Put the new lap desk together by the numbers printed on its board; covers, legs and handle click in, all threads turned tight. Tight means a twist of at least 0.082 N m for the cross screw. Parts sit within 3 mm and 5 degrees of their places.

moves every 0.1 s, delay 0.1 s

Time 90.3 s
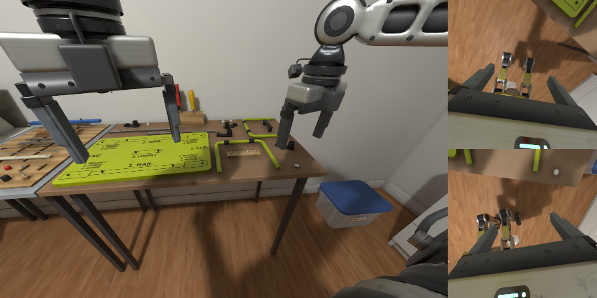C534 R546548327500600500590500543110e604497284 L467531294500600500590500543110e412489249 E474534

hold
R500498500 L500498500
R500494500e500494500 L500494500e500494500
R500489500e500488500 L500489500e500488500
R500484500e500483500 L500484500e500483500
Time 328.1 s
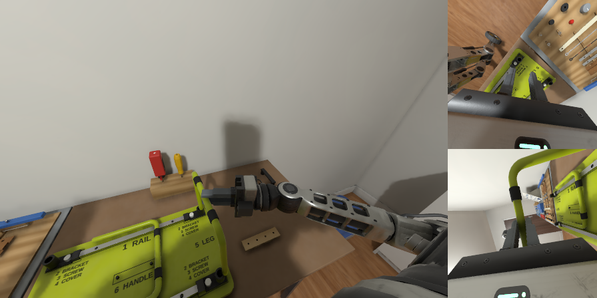C534 R486580312400500500500600500015e605577280 L384579237501600501425500567029e386530165 E474534

R500512501
R501515501
R501517502
R501520502
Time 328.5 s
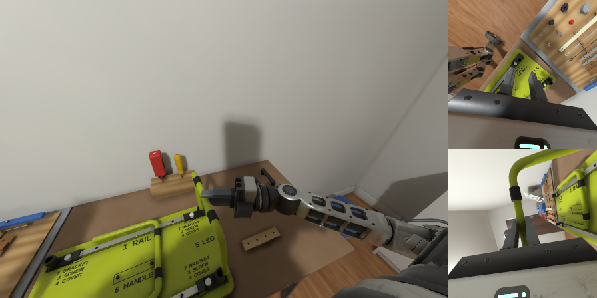C534 R486580312400497500497600499015e605579279 L384579238501600501425500567029e386530165 E474534

R500501502500500500500
hold
hold
hold
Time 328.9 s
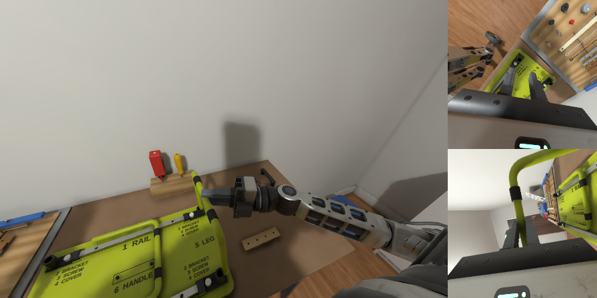C534 R486580312400496500496600499015e604580278 L384579237501600501425500567029e386530165 E475534

R500501500 L500500500
hold
hold
R500497500
R500491499
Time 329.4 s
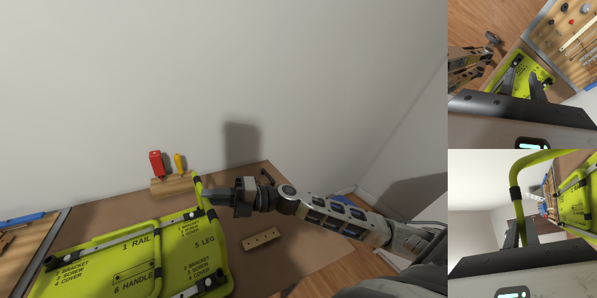C534 R485580312400496501496600499015e604579278 L384579237501600501425500567029e386530165 E474534

R500490499
R500495500
hold
hold
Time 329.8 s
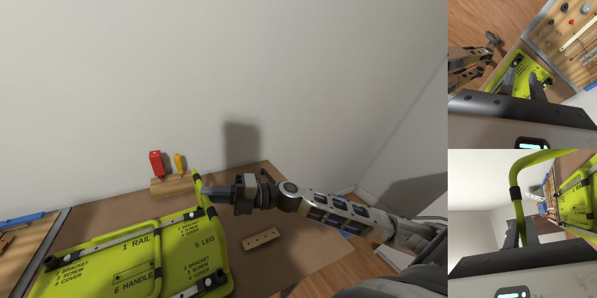C534 R486577312400497501497600499015e605578279 L384579237501600501425500567029e386530165 E475534

hold
R500500499499498499500
R500501499499496497500
hold
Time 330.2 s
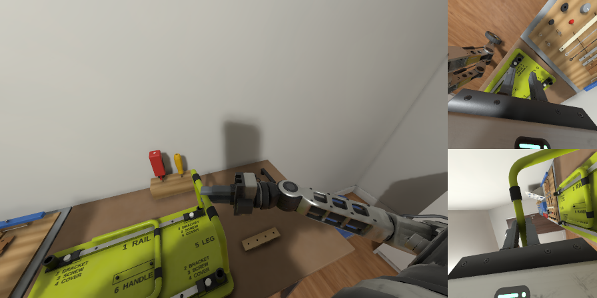C534 R485577312400498498498600498015e605577280 L384579237501600501425500567029e386530165 E475534

hold
hold
hold
R500501500500500499500
R500502500
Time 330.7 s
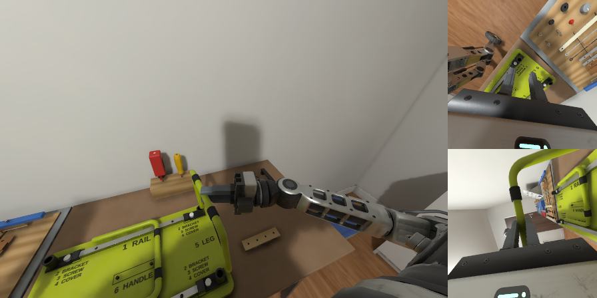C534 R486578312400499497500600498015e605576282 L384579237501600501425500567029e386530165 E474534

R500503500
R500505500
R500505500
R500505500
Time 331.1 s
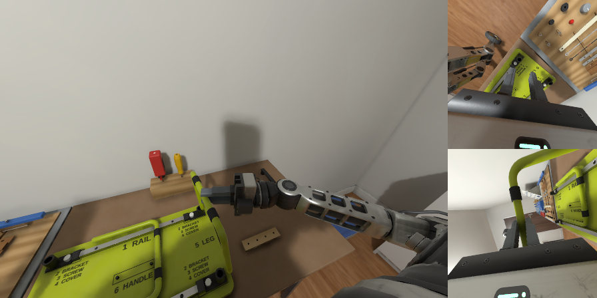C534 R486579312400500497500600498015e605576282 L384579237501600501425500567029e386530165 E475534

R500506500
R500507501
R500509502
R500510501
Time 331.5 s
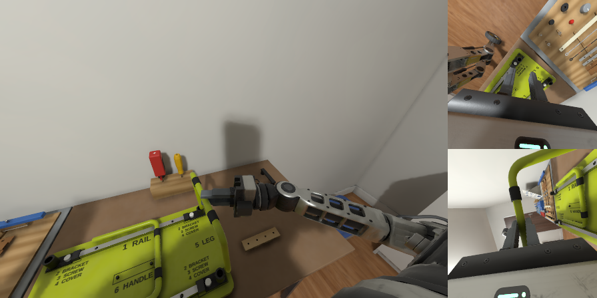C534 R485581312400499496499600500015e604579280 L384579237501600501425500567029e386530165 E475534

R500511502
R500513504
R501514505
R501516506
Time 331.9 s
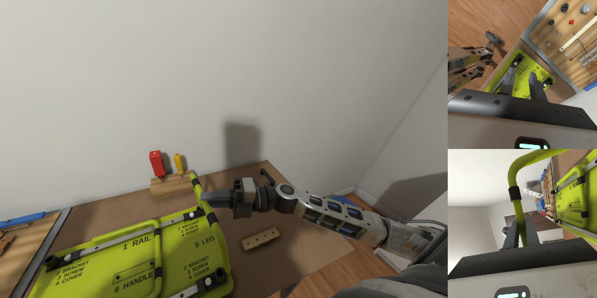C533 R485582311400497495497600501015e603580280 L384579238501600501425500567029e386530166 E474534

R501518507496502496500
R500519507
R501518506
R501517505
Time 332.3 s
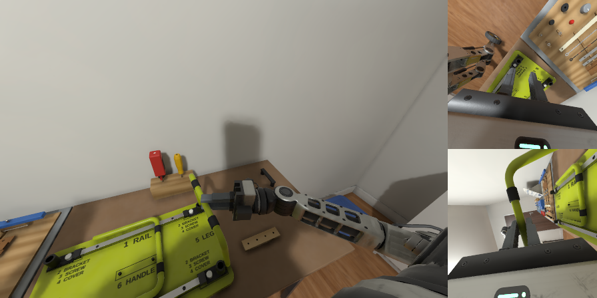C534 R485584311400496495496600502016e602582278 L384579238501600501425500567029e386530165 E474534

R501516505
R501516505
R501519505
R502521505e503494503
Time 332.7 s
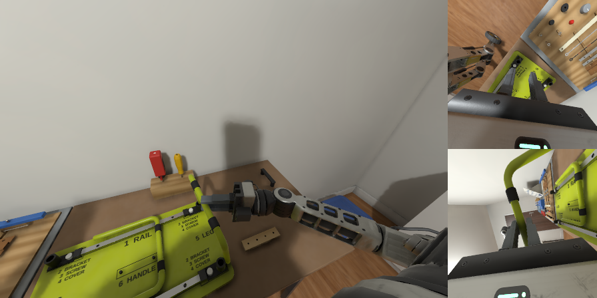C533 R485585311400495495495600502017e601584277 L384579238501600501425500567029e386530166 E475534

R502524506
R503526506
R500501503500500499500
hold
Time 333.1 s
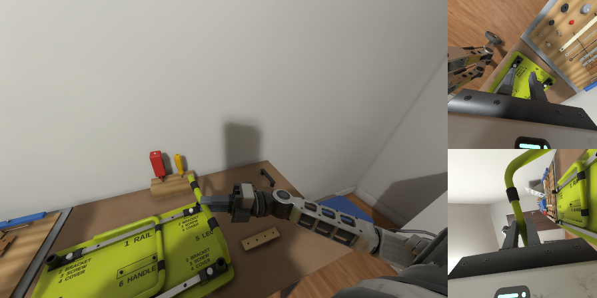C533 R484586311400493495493600503016e600585277 L384580238501600501425500567029e386530166 E474534

hold
hold
hold
hold
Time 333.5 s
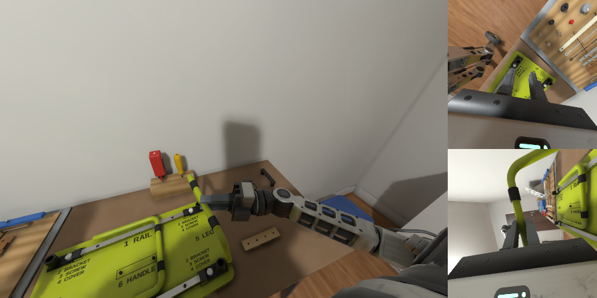C534 R484585311400493494493600505015e600585276 L384579237501600501425500567029e386530165 E474534

R501496500
R501488500
R500484500
R500484501499500500500
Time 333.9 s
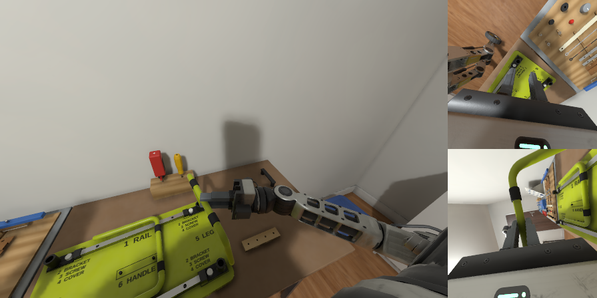C534 R485582311400495495495600502015e602583278 L384580237501600501425500567029e386530165 E475534

R500490500500500501500
R500496500
hold
hold
R500500507497503504500
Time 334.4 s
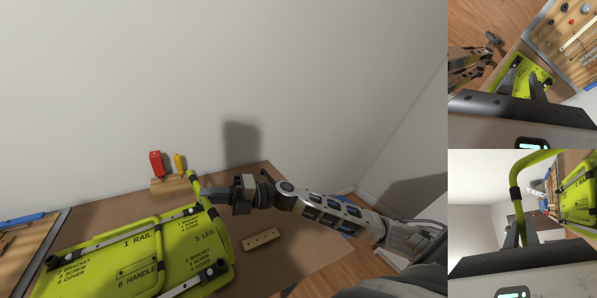C534 R485578311400494495494600502015e603581279 L384580237501600501425500567029e386530165 E474534

R500500515493506507500e489520485
R500500517492507508500e486523483
R500500515493506507500e486520484
R500500509495504504500e490513489
